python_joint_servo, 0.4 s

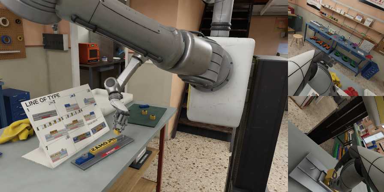R joints 84 49 -119 94 -29 48 29, 484 -94 87, 12 35 -93, -94 34 0, 13, tips 15 30 134, 16 70 135, 7 48 68, -11 47 60. L joints 97 72 -51 117 -107 79 -50, 583 101 587, 44 -70 -57, -80 -59 11, 104, tips 9 10 133, 25 -112 135, 6 -113 135, -11 -113 131. Torso joints 834. Base. Camera 59 791 542, 30 -91 -27, -94 -33 4
right.servo_j([1.465, 0.859, -2.071, 1.648, -0.510, 0.842, 0.504])
right.gripper.move(0.013)
right.move_thumb(0.015, 0.030, 0.134)
right.move_index(0.016, 0.070, 0.135)
right.move_middle(0.007, 0.048, 0.068)
right.move_ring(-0.011, 0.047, 0.060)
left.servo_j([1.693, 1.249, -0.883, 2.036, -1.868, 1.373, -0.865])
left.gripper.move(0.104)
left.move_thumb(0.009, 0.010, 0.133)
left.move_index(0.025, -0.112, 0.135)
left.move_middle(0.006, -0.113, 0.135)
left.move_ring(-0.011, -0.113, 0.131)
torso.move(0.834)
base.move(0.000, 0.000, 0.000)

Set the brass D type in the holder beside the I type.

right.servo_j([1.450, 0.820, -2.062, 1.611, -0.519, 0.872, 0.459])
right.gripper.move(0.000)
right.move_thumb(0.017, 0.050, 0.128)
right.move_index(0.019, 0.051, 0.129)
left.servo_j([1.692, 1.250, -0.882, 2.037, -1.867, 1.372, -0.865])
